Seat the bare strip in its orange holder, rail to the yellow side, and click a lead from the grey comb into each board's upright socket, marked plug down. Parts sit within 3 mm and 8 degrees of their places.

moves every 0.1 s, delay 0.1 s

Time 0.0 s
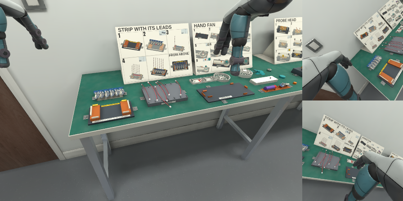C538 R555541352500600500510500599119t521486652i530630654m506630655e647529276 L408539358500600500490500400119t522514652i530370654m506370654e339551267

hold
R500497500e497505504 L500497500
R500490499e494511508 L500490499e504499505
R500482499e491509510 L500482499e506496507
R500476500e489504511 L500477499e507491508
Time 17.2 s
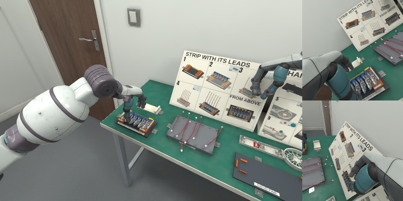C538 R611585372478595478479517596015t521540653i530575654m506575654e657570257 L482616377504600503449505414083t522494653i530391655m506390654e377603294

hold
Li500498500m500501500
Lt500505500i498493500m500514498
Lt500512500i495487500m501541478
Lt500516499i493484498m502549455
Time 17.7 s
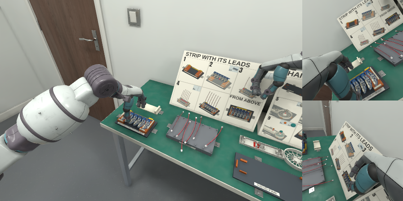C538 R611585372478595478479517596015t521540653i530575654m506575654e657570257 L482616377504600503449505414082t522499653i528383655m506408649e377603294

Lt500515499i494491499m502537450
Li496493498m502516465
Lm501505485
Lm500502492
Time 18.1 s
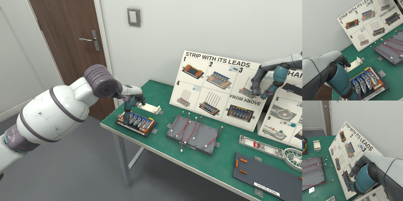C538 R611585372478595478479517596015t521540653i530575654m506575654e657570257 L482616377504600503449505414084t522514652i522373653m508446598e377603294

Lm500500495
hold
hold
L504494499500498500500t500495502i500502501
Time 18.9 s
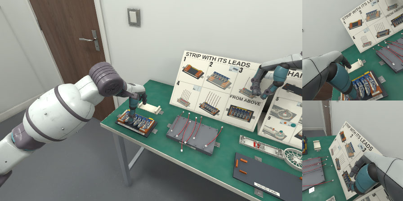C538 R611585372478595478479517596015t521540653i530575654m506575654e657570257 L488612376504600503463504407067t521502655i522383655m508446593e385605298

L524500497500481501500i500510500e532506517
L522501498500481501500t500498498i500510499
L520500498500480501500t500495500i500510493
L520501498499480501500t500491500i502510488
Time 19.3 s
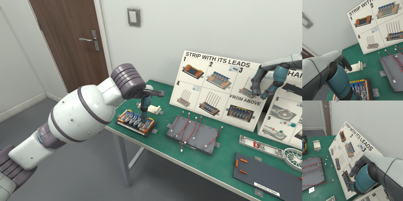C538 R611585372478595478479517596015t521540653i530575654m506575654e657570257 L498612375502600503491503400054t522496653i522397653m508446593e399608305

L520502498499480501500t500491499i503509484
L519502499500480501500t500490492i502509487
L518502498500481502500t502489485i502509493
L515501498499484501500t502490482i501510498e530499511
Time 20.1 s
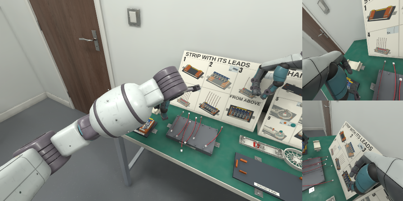C538 R611585372478595478479517596015t521540653i530575654m506575654e657570257 L511614374500600502538502408017t524471634i526421636m508446593e417597319

L512501499498485500500t500494500i500503500e503434530
L515502499498483500500t500494500e513436527
L518502498499482499500t500497500e523440524
L519502498499481499500t500500499i500503499m500500498e528448519
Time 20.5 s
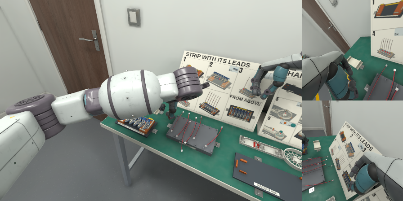C538 R611585372478595478479517596015t521540653i530575654m506575654e657570257 L518615373500600502560502420008t524463634i526424636m508446593e421570331

L520503498498480500500t500501500i500500499m500500499e534456515
L520505499498480500500t500497500e536465511
L521508499499481500500t500496500i500499500m500500501e538473508
L518511499500484500500t500499499i500501500e531486504
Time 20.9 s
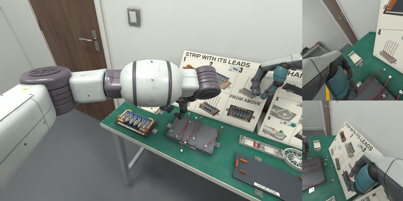C538 R611585372478595478479517596015t521540653i530575654m506575654e657570257 L525617372500600500578500438007t524463633i527424635m509446592e432557335

L514512498500488500500t500498499i500503500m500500498e524493502
L507512499499493500500t501500500i500499500m500500501e514496501
L502510500499496500500t500497500i500501500m500500499e508495501
L500505500t500498501i500498501m500500501
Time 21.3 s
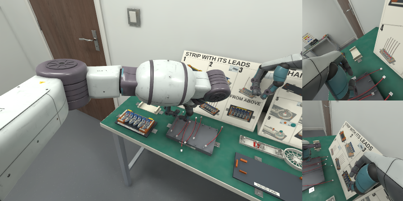C538 R611585372478595478479517596015t521540653i530575654m506575654e657570256 L530622372500600500587500451005t524461633i527425635m509446592e443553336

hold
Li500499500
hold
L501502500
L502507501e502499500
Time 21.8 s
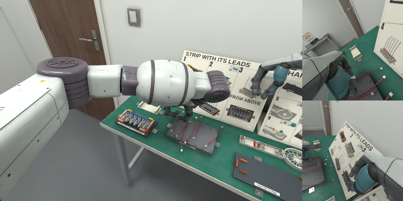C538 R611584372478595478479517596015t521540653i530575654m506575654e657570257 L530623372500600500588500452003t524459634i527424635m509446592e444552337

L502511502e504496500
L501511501e503496500
L500511500e502496500
L500509500e503492501
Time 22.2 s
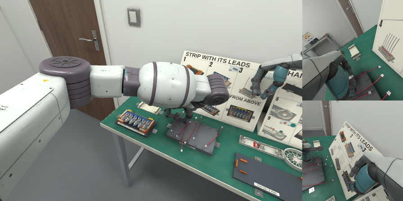C538 R611585372478595478479517596015t521540653i530575654m506575654e657570256 L531627372500600500587500452003t524459634i527424635m509446592e446551337

L500506501e503491501
L500503500e503491501
L500502500e502492500
L500501500e501495500
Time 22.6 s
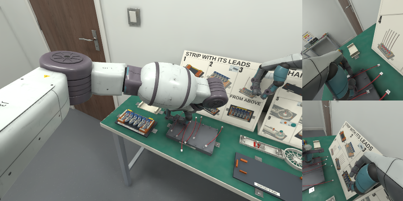C538 R611584371478595478479517596015t521540653i530575654m506575654e657569256 L530629372500600500588500452003t524459634i527424635m509446592e447547337

Le500498500
hold
hold
L500500500t500498499i500502500
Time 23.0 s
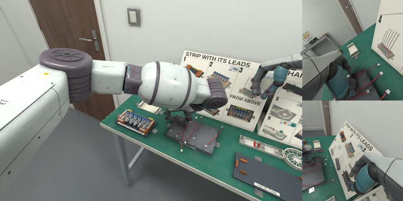C538 R611585372478595478479517596015t521540653i530575654m506575654e657570256 L531630372500600500587500452003t524459634i527424635m509446592e447547337

Lt500495499i500505500
hold
Lt500496500i501505500
Lt500497500i501505500
Li501505500
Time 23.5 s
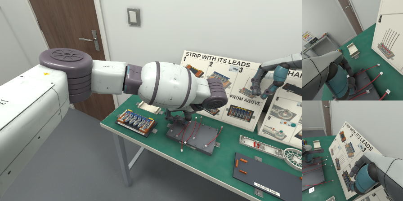C538 R611585372478595478479517596015t521540653i530575654m506575654e657570257 L531630372500600500587500452000t524454633i527430635m509446592e447547337

Lt500497500i500504500
Lt500497500
Lt500496500
Lt500500499i500502499
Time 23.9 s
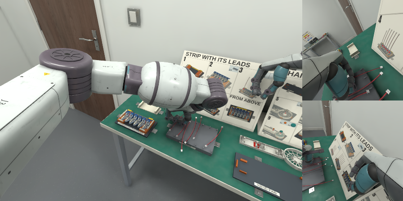C538 R611585372478595478479517596015t521540653i530575654m506575654e657570256 L531630372500600500587500452000t524451633i528434635m509446592e447547337

Lt501498498i501504498m500500498
Lm500500496
L500499500
L500496500t500497499m500500496
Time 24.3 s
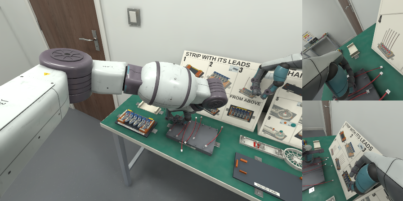C538 R611585372478595478479517596015t521540653i530575654m506575654e657570256 L531630372500600500587500452000t524451633i528436635m509446590e447547337

L500492500m500500497
L500490500m500500497
L500489500e499491500
L500488500e501482500
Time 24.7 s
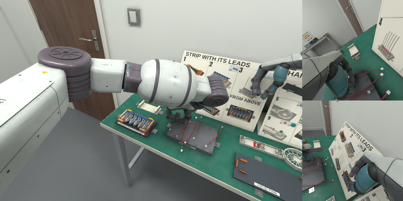C538 R611585372478595478479517596015t521540653i530575654m506575654e657570256 L531626372500600500587500452000t524451633i528436635m509446586e447544337

L500486500e502475500
L500486500e502481500
L500489500e501490500
L500494500
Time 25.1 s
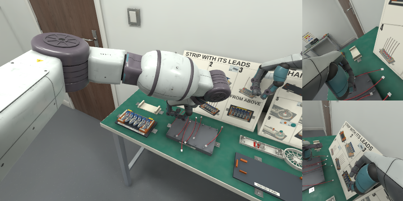C538 R611585372478595478479517596015t521540653i530575654m506575654e657570257 L530621372500600500587500452000t524451633i528436635m509446585e447537337

hold
hold
hold
L498492499505503497500
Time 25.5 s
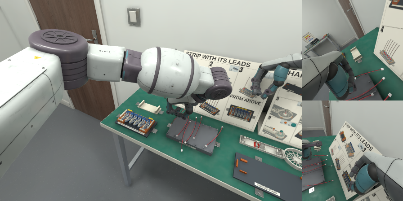C538 R611584371478595478479517596015t521540653i530575654m506575654e657569256 L531620372500600500587500452000t524451633i528436635m509446585e447536337

L494485498510507493500
L486481497515512488500
L479484496517517485500e437485492
L475487497518520483500
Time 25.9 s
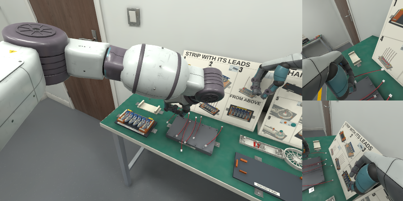C538 R611585372478595478479517596015t521540653i530575654m506575654e657570256 L527614372513598515580499440000t524451633i528436635m509446585e436533336

L475490497517521481500
L475496497515520480500
L476494499514520478500e416517469
L475496500512521477500e416522461
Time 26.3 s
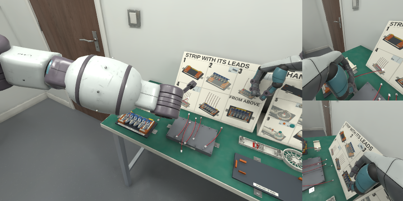C538 R611585372478595478479517596015t521540653i530575654m506575654e657570256 L518610372549582529555497417000t524451633i528436635m509446585e397535326

L475496500510521476500e419530454
L475495501509521475500e426532449
L474498501508521474500e434536446
L473499503506521474500e445538447
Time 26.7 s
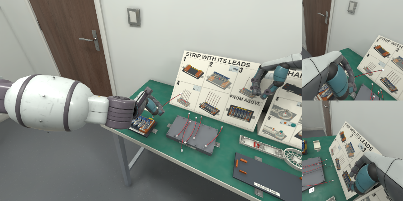C538 R611585372478595478479517596015t521540653i530575654m506575654e657570256 L511606372577561521530495405000t524451633i528436635m509446585e373543312

L473500503504520475500e458541452
L477502503502516479500e471539462
L482504502500511485500e482538471
L486504502500509488500e489539476
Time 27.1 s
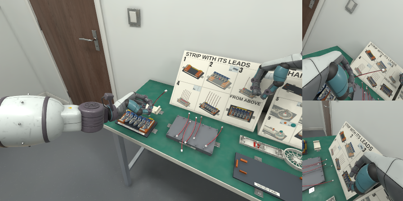C538 R611584372478595478479517596015t521540653i530575654m506575654e657570256 L501605371595532499501494400000t524451633i528436635m509446585e354560291

L489506502500507489500e495544478
L492510502499505490500e499548479
L494510502499502492500
L496506502
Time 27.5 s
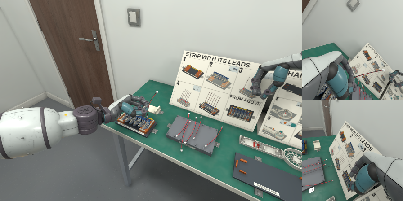C538 R611585372478595478479517596015t521540653i530575654m506575654e657570256 L498607371598520492493494400000t524451633i528436635m509446585e352572285

hold
hold
hold
L500501500
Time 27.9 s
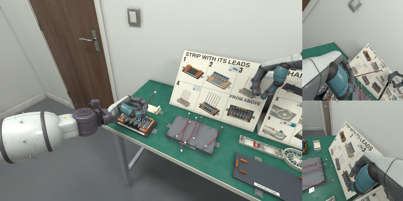C538 R611585372478595478479517596015t521540653i530575654m506575654e657570257 L497608371598518492493494400000t524451633i528436635m509446585e352578283

hold
L500501500
hold
hold
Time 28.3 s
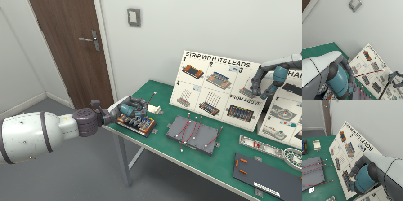C538 R611585372478595478479517596015t521540653i530575654m506575654e657570256 L497608371598518492493494400000t524451633i528436635m509446585e353579282

hold
L500500499499495500500
L501500497499489499500e499511492
L502500495498483499500e501524486
L503501494497479499500e506536484
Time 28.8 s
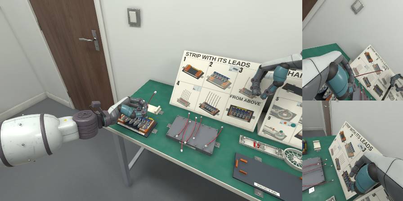C538 R611585372478595478479517596015t521540653i530575654m506575654e657570256 L497608371598517502504493400000t524451633i528436635m509446585e352583279

L503502493496477499500e512545483
L503502494496476499500e519553483
L503501495497476499500e527558484
L503502495497477499500e536563484
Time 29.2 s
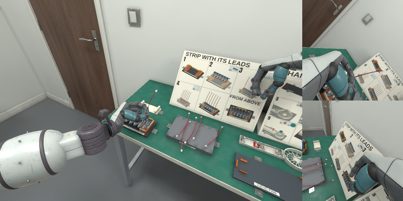C538 R611585372478595478479517596015t521540653i530575654m506575654e657570256 L498609370593518533536487407000t524451633i528436635m509446585e359603273

L503502495497476498500e546568482
L503503496497476498500e557570480
L504503496498476498500e567569478
L503504497497476499500e569559482
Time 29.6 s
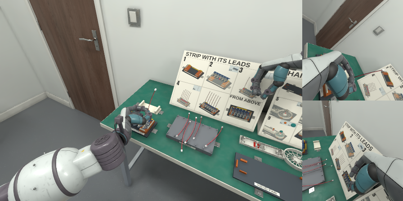C538 R611585372478595478479517596015t521540653i530575654m506575654e657570257 L498609369577518561563483425000t524451633i528436635m509446585e380630265

L502503498497479499500e559541491
L502502500498482499500
L502503501499487499500
L502503500500492500500
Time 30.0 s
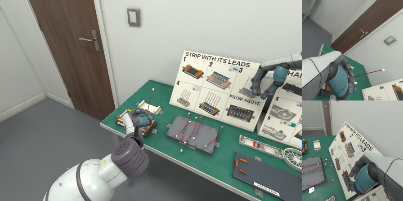C538 R611585372478595478479517596015t521540653i530575654m506575654e657570257 L498611369558520579581479445000t524451633i528436635m509446585e400643262

L501502500500496500500
hold
hold
hold
